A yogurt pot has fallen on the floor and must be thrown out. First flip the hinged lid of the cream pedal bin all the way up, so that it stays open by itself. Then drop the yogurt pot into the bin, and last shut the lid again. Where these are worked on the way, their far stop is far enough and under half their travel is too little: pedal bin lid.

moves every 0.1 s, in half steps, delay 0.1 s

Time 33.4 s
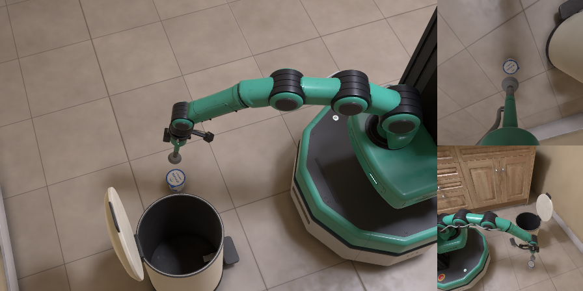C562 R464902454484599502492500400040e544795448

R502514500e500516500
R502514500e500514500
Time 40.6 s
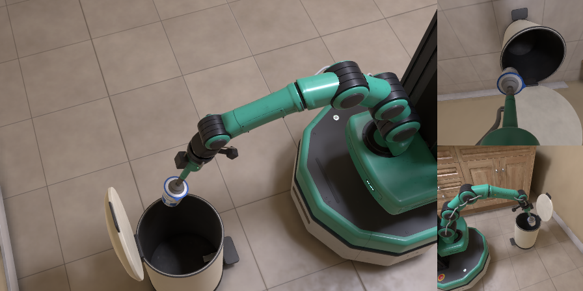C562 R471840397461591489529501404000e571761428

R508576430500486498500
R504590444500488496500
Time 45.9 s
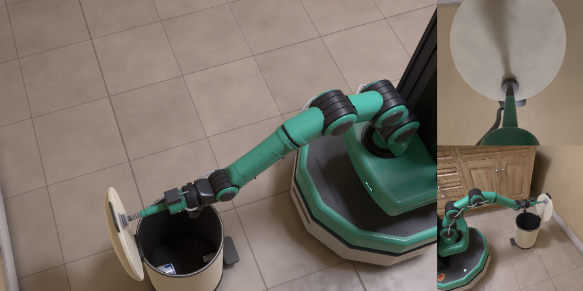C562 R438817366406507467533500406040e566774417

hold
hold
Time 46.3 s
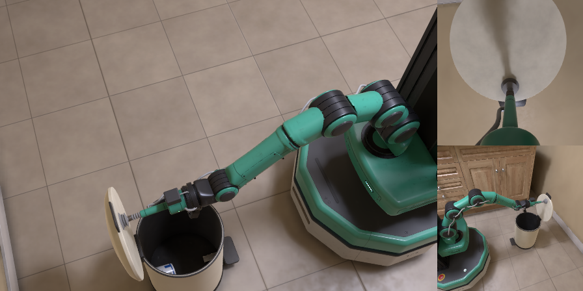C562 R438817366406507467533500406000e566775417

hold
hold
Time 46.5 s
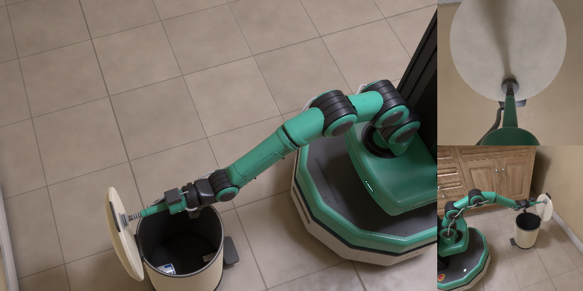C562 R438817366406506467533500406000e566775417

hold
hold
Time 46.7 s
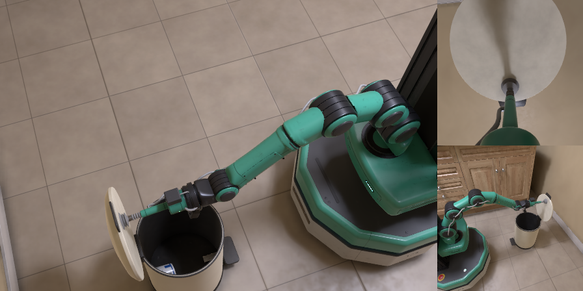C562 R438817366406507467533500406000e566775417

hold
R498498498
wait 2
R512498504498500506500
R526498509493500516500
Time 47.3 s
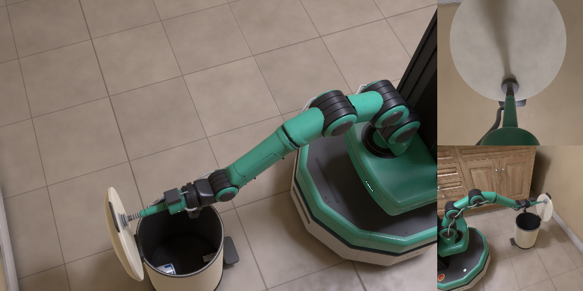C562 R439817366406505467533500406000e566775417

R540500513491500522500
R547502516491500526500
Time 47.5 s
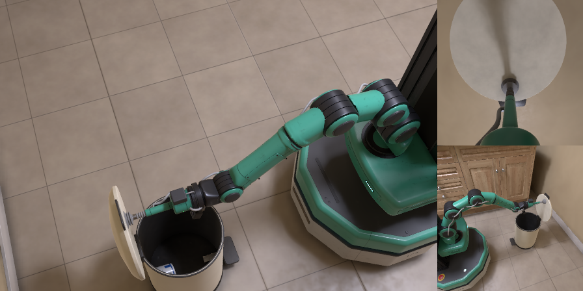C562 R441816367406499467533500406000e567775417

R551506518489500528500
R553510520489500530500
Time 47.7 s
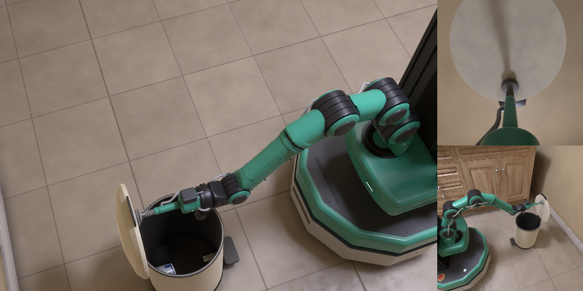C562 R448817370407484467533500406000e567777417

R549514518489500528500
R545516516491500526500
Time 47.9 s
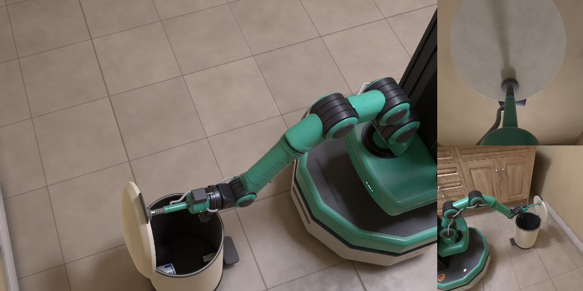C562 R454818372409473468533500406000e567780417

R540516513491500522500
R534516511493500518530
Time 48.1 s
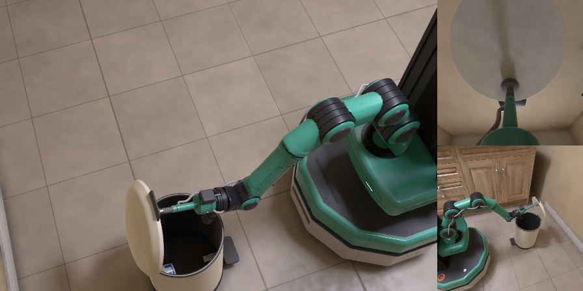C562 R458819373412464469533500406000e565783416

R526514509494500514500
R522514509496500508500
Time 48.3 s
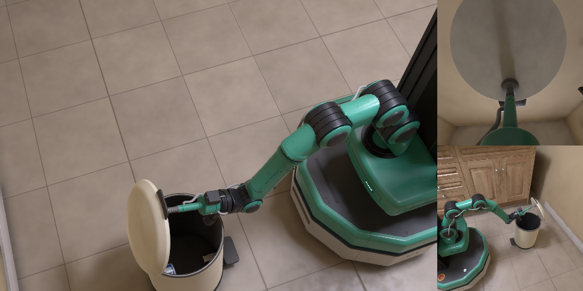C562 R461820374414458470533500406000e564786416

R530522511502498492500
R543530518511498474500
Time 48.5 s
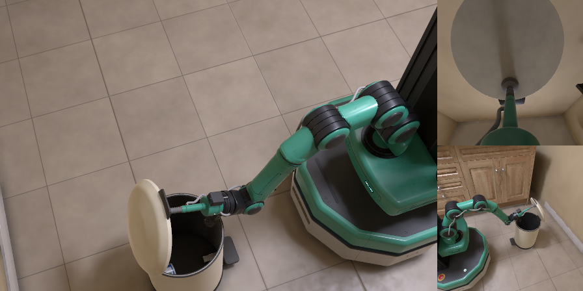C562 R464823375414460469534500406040e565785416

R553534522513498468500
R557544522513498466500
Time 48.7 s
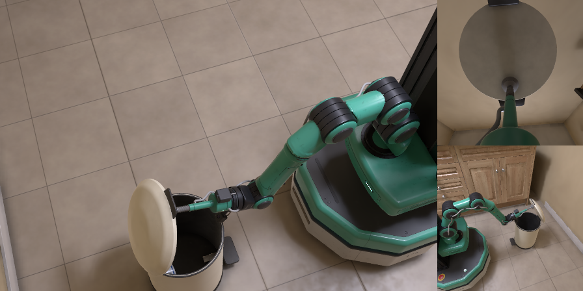C562 R468825376411469467534501406040e568782417

R559552522513498466500
R561554522513498466500
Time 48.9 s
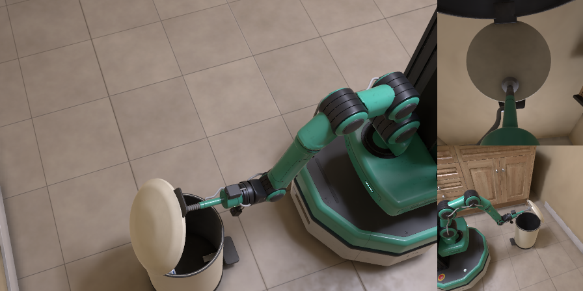C562 R475830379408482465535501406040e573775419

R559558522513496468500
R557558522511496468500
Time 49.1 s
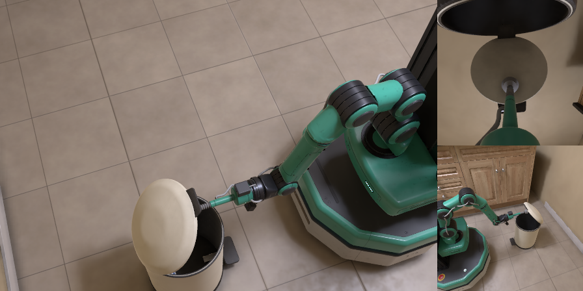C562 R483838381407498463537501407040e580769422

R557562522513498466500
R555562522513498468500
